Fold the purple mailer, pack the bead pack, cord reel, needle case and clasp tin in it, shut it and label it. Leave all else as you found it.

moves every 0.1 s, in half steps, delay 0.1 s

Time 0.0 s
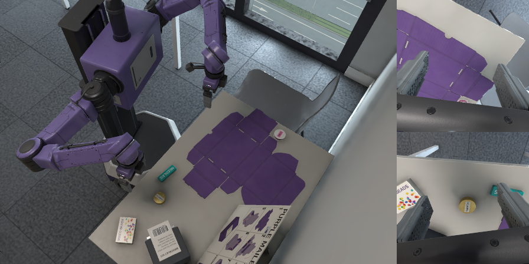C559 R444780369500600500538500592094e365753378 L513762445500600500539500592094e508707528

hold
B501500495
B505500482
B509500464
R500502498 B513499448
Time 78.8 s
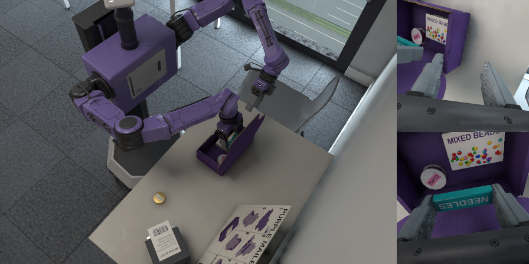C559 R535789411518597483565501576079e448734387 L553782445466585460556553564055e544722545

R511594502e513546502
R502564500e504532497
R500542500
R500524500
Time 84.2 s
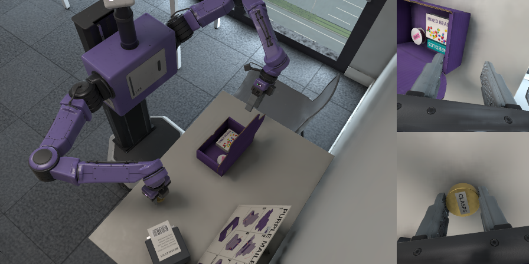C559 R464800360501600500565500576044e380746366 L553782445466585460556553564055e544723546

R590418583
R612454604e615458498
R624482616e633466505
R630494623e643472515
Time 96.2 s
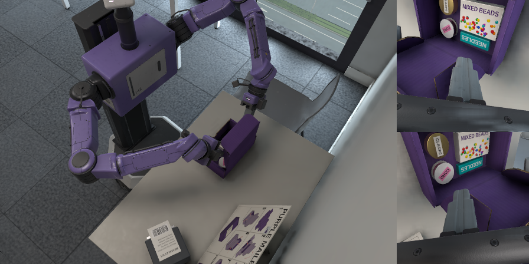C559 R521779393550580534544443570000e410748365 L545779421475580445562556555000e544717533

R447500475494502503500e456498494 L516500556505498495500
R437494456492502510500e454498494 L533496569511496494500
R459480432500502522500 L560480552523496504500
R491466418510502535500 L579466522531498517500
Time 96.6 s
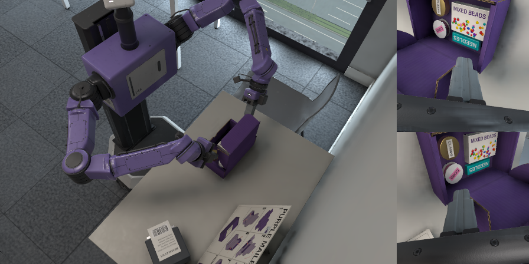C559 R514779389548582531546446571000e406748364 L548779429477582447562554557000e543717537

R519464425516500534500 L576464494532500521500
R533472445515500526500 L559472477524502520500
R525480471511500514500 L533482478
hold
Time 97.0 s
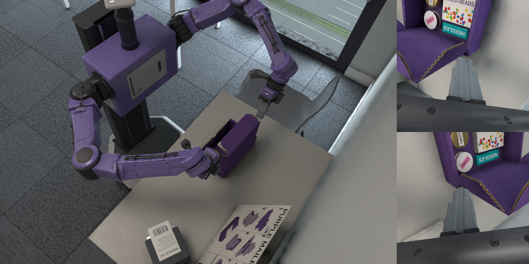C559 R516774378534586537555450567000e414743366 L559774429469587461557550566000e543716529

hold
hold
R502500500
hold
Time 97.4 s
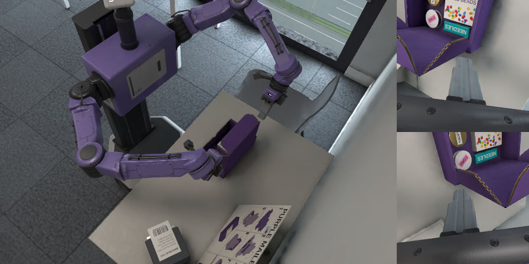C559 R517773377532586539556450566000e418742367 L560773428467587462556550566000e544716525

hold
R516496507498500500500 L495494481
R531492515 L489490463
R536494522 L484492456
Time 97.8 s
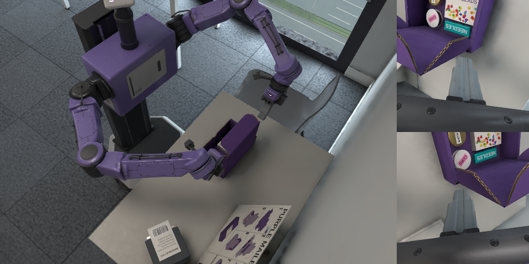C559 R518772378532587538556450566000e418742367 L560772426468587462556550566000e544716524

R531496523e530500511 L481496463e499502470
R522498520 L481498473
R514498520 L481498483
R493502528 L472502503
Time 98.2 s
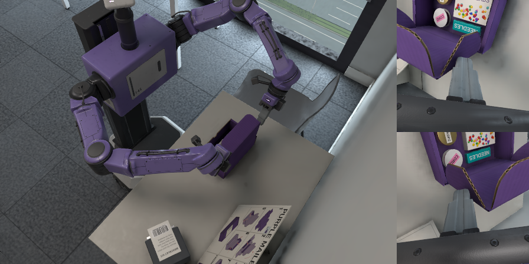C559 R523772381532587538556450566000e423741369 L557772420468587462556550566000e543716519

R470508538 L460508524
R456516547500500500500 L448516538
R450526552e446516481 L441524543
R452538551 L442536541
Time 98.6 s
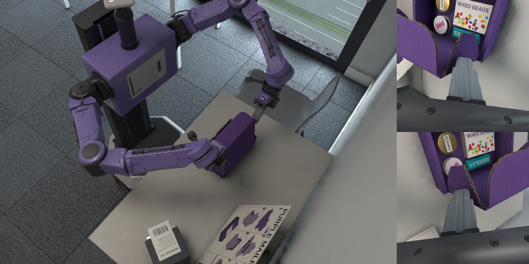C559 R518773386533587537556451566000e419741368 L552773424469587462556550566000e543714523

R456546547 L446546538
R461556544 L451556533
R466564539 L458562528e507516527
R473570533 L465570520e509520519
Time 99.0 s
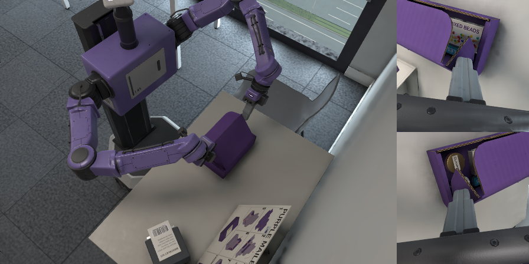C559 R511779392533587536556451566000e411744365 L544779431469587461556550566000e542714531

R479568528 L472566515e510520510
R491538518 L483536507e505512503
R501502506 L494500499e500502500
R504474491 L510472498e498498500
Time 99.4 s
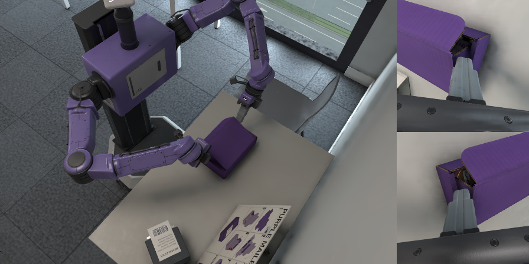C559 R507787395532587537557451566000e407748364 L540788434468587462556550566000e543716534

R496458480 L526454499500500502500
R466442492493500495500 L545430492499500508500
R436432516482502493500 L557410478501500516500
R426440562469502487500e431466500 L547412435500500524500
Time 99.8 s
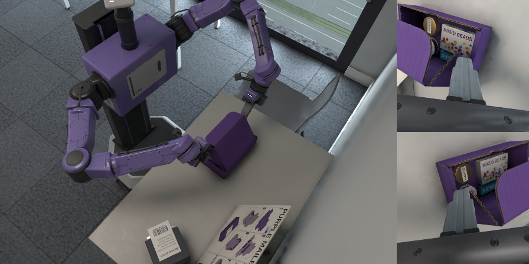C559 R506781394533587536556451567000e406745364 L545780433466586462555551566000e543716534

R437460605462502482500e456466504 L524432394501500530500
R481488631460502481500e511466506 L482468365501498528500
R522508636464502480500e565460513 L448500359500498522500
R544518618473502485500e588466515 L436516381499498514500
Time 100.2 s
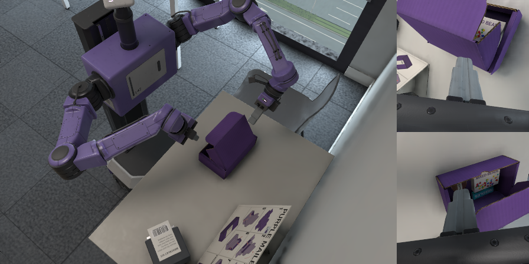C559 R498775409542589517553461575000e398740365 L548769417454581463547557567000e543716518

R544516590481500487500 L444518413497498509500
R530510556 L462510448
hold
hold
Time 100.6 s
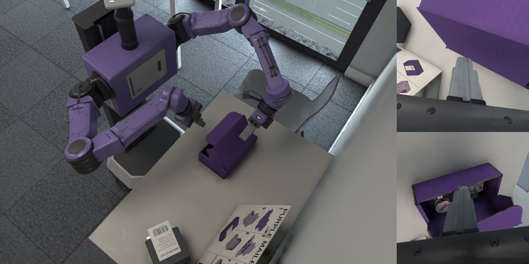C559 R504777423548588507551466579000e411735367 L540772403450578462543560567000e541719504

L497502496500500500500
hold
hold
hold
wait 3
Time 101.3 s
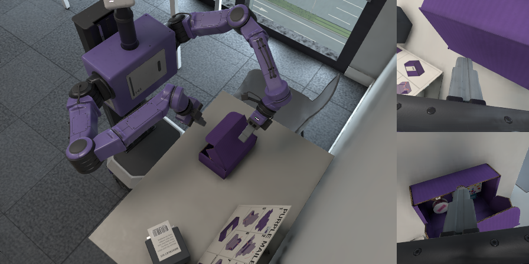C559 R504777424548587508551465579000e412735367 L539772403450578462543560567000e541719503

hold
R512510500 L491512508
R524518500 L482522515500500502500
R535526500 L472532525
R538528499 L467534530
R532526498500500498500 L467538530
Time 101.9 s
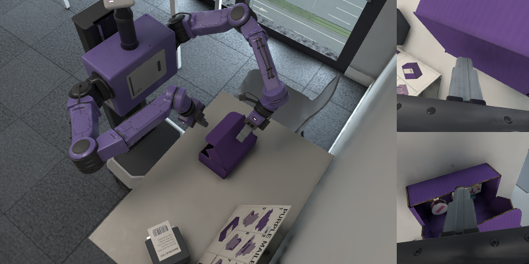C559 R507779424548587508551465579000e415735368 L537775404450578462543560567000e541719505

R523524494 L468538528
R524530486 L477528518
R528536477e512528498 L488516510
R535532467e512530498
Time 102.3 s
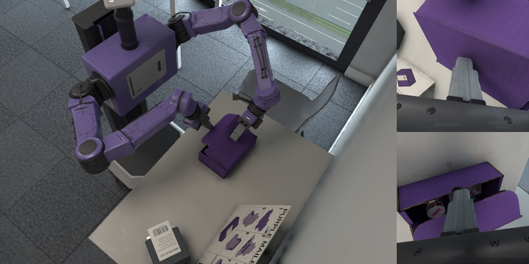C559 R512784423548587508550465579000e418737368 L533780408450577461542561567000e542718510

R535522467e510524498 L494512503502502500500
R521514480 L493516505497502494500
R505510495 L491520508492502489500e505500519
R496506503 L490526510489500486500
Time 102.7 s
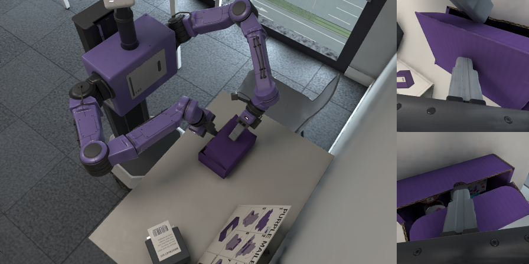C559 R516789419548587508550465579000e420741368 L532781409450577462543561567000e543718510

R489498506 L488530510487500484500
R467480508 L488536510484500480500
R440462503502504498500 L488540510482500479500
R416450460511514484500e378506475 L489542508480502477500
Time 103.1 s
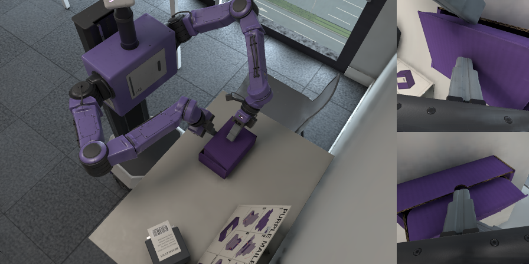C559 R515788420549587508550465579000e419741368 L530786411457579456548562562000e543718514

R401448410521524468500e304538474 L491542508482502477500
R393450369528534454500e255562495 L494534503487502484500
R389452347531538448500 L496526501
R389454343533540445500 L498516500497500496500
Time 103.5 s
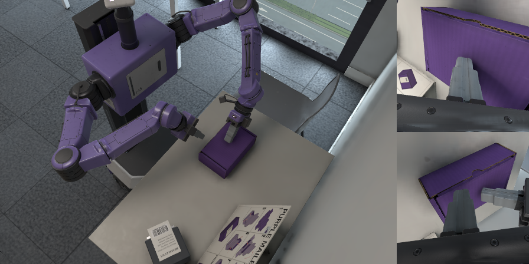C559 R501780409561579509552451570000e394744364 L529792412466578448556561556000e544717518

R388456341533540445500 L498504500
R388468339533540445500 L500478500
R387484335533542445500 L506448499506500499500
R387506335533542445500 L542426484523498494500
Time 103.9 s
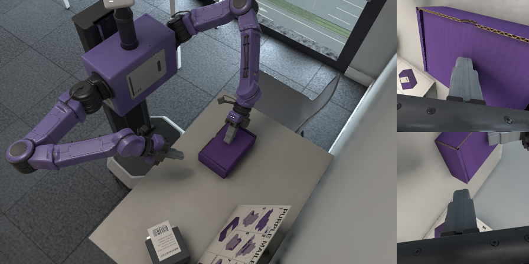C559 R483774384583555507546425547000e354752377 L528793412467578447557561555000e544717518

R385526334531542446500 L578418470544498486500
R383540332531544446500 L587428464548498485500
R385550332531544446500 L574444469542498486500
R391560337531542448500 L545466482527498491500
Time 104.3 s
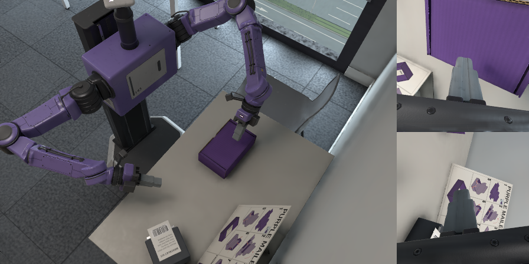C559 R465776358596528494528407522000e336758396 L538781409472588461559548565000e538711509

R408566350528536450500e516634542
R452568389520526464500
R496564430512514477500 L504498499
R517544469
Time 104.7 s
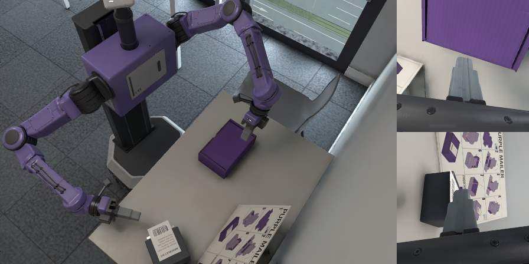C559 R450785333597504476504400503000e336777404 L543777407475593471560538571000e534710502

R516524489
hold
hold
hold
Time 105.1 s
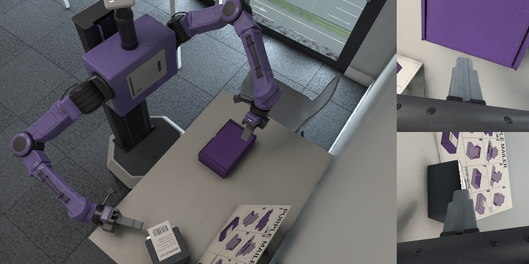C559 R452791329597500474500400500000e340783402 L543777406475593472560538571000e534710501

hold
R527500491500502500520
R550500483
R559500479
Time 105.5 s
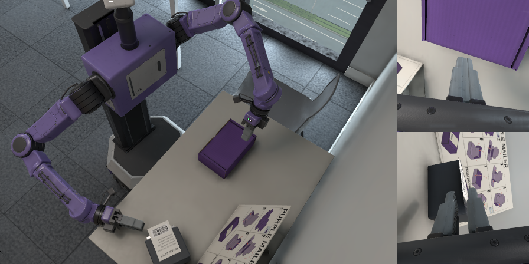C559 R454791328596500474500400500020e340783402 L543777406476593472560537571000e534710501

R550502483
R530502488
R513500496
hold
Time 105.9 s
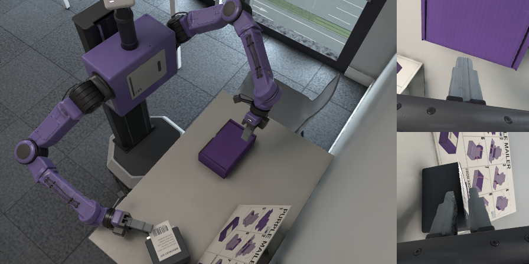C559 R461791325596500473500400500020e345783395 L543777406476593472560537571000e534710501

hold
hold
R500500500500500500480
hold
hold
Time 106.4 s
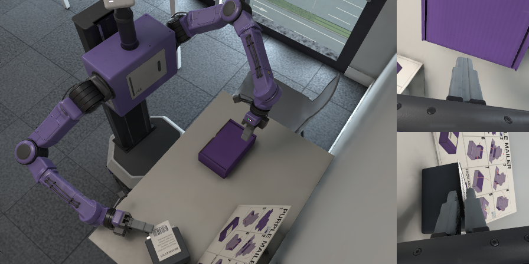C559 R461791325596500473500400500001e345783395 L543777406475593472560538571000e534710501

R500502500
hold
Re496478491
Re493464485
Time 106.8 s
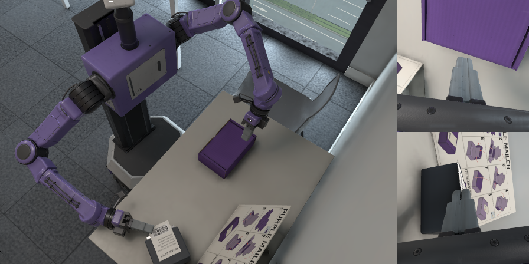C559 R461791325596500473500400500000e345783395 L543777406475593472560538571000e534710501

Re493456481
Re495456481
Re496456480
Re498454480
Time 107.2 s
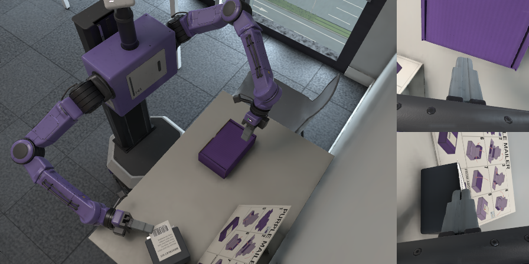C559 R461791325596499473499400500000e344778393 L543777406475593472560538571000e534710501

Re498452480
Re500452480
Re502452479
Re505458481
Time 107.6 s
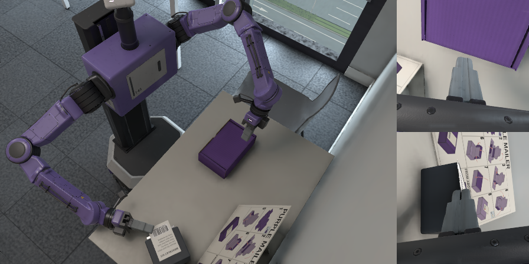C559 R461791325596499473499400500000e344771390 L544777406475593472560538571000e534710502

Re503456483
Re507460482
Re507458482
hold
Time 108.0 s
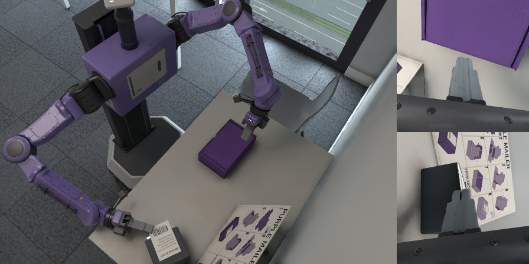C559 R461791325596499473500400500000e344764387 L544777406475593472560538571000e534710502

Re509470484
hold
R501494506e503476493
R501458530500496502500e483482517 Le504506501
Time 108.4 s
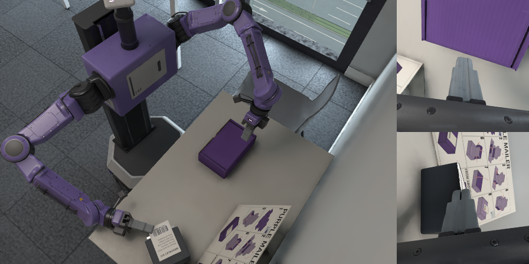C559 R461791325596500473500400500000e345760386 L543777406475593472560538571000e534710501

R507422562500494502500
R530420600500488500500
R561440625500484500500
R586470641500478500500
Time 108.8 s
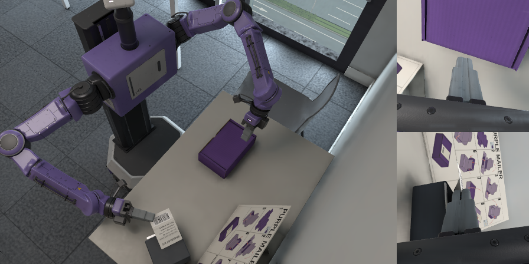C559 R464781336597500476500400500000e341757389 L543777407476593472560537571000e535711502

R597486645500476500500
R599494647500476500500
R600496649500476500500
R600500649500474500500
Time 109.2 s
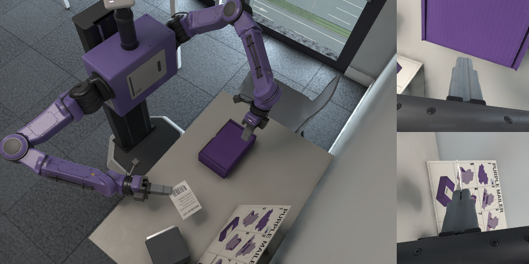C559 R479779359599500489500400499000e344760387 L543777406476593472560537571000e535711502

R600506649498476500500e605432414
R601512646498476502500e628420412
R601516646498478502500
R601516646500478502500
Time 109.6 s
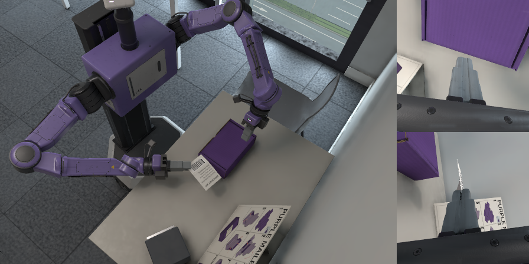C559 R495779382600500503500400500000e359752374 L543777406476593472560537571000e535711502

R599518645500478500500
R583516623500480500500
R564512596500484500500
R537504560
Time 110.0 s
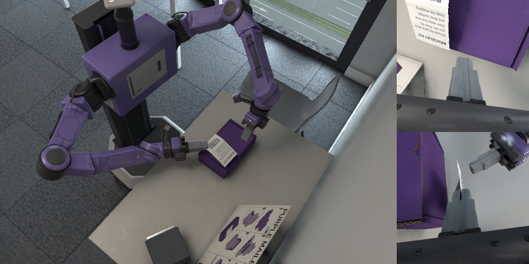C559 R510782404599500514500400500000e386743365 L544777406476593472560537571000e535711502

R517500529
hold
hold
hold
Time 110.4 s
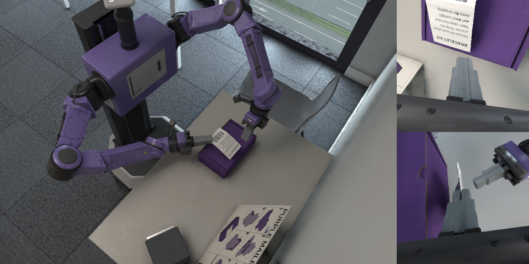C559 R513782410599500517500400500000e395742364 L543777406476593472560537571000e535711502

R502512500 L479520485509500492500
R504524501 L456538471518498485500
R504534499 L435554457525498479500
R504536497502498500500 L433558455526498477500
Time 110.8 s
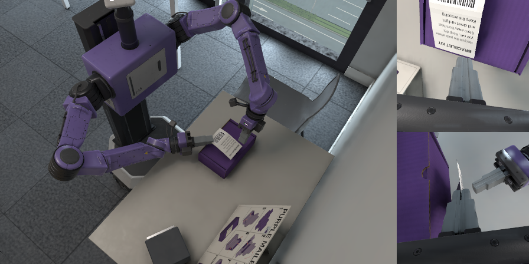C559 R514784410598500517500400500000e396742364 L540780404480595477561531573000e533710498

R504530497 L450562468519498482500
R502522502 L471564483
R502514502500500500500 L491556496
L498544500
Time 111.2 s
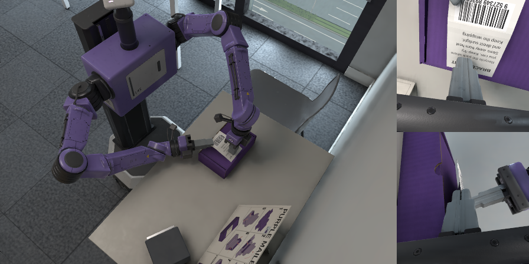C559 R514789410598500518500400500000e398745364 L532790399489598487563518576000e525711486

L500528500
hold
L500512500
hold
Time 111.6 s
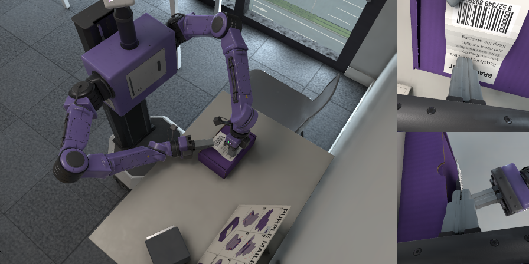C559 R514790410598500518500400500000e399745364 L532793399489598486563517576000e525712485

L500510500
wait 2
R500496500500500500510
R498494500500500500508
R487496498
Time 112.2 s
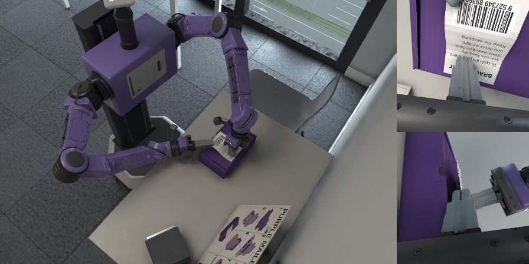C559 R514789410598500518500400500008e399745364 L532794399490598486563517576000e525712485

R468496492e453508500
R426486473e396504509
R390476455e334512526 L498508500
R389468449 L494498503
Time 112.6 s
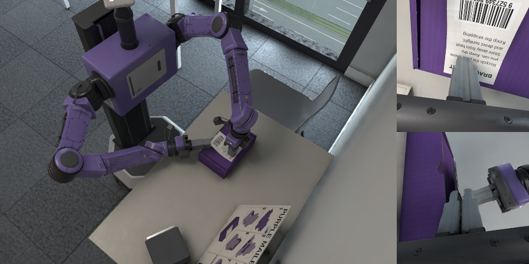C559 R510788409598500518500400500006e392746364 L532794399489598486563518576000e525712485

R413470455 L488488510
R450480470 L468488526e500476524
L456492538
R493494495 L460506536
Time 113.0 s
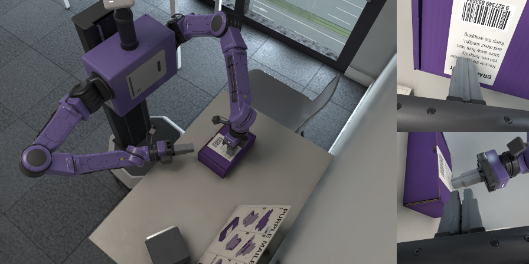C559 R494784401598500518500400500006e367749370 L530793400489599487563517576000e524711486

R498498498 L476520523
L489522508
L496512503
L493498505
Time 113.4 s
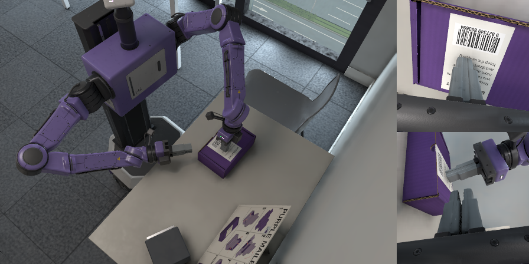C559 R493783400598500518500400500006e365749371 L525794404489598486563518576000e524708489

L484486513
L465486529
L452490539
L458506536
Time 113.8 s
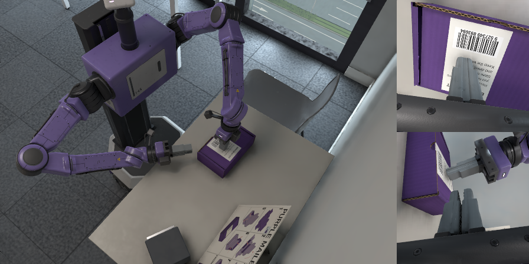C559 R494783400598500518500400500006e365749371 L523793406489598486563518576000e523706491

L476520523
L492522510
L498510500
L498484500
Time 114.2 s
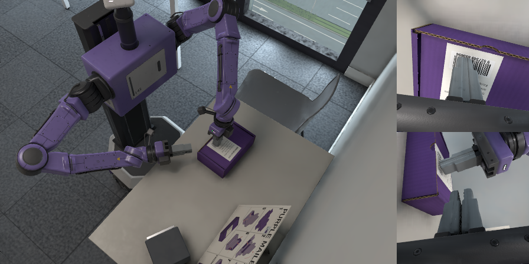C559 R493783400598500518500400500006e365749371 L518794410489598486563518576000e522703493

L498464500
L500460500
hold
hold
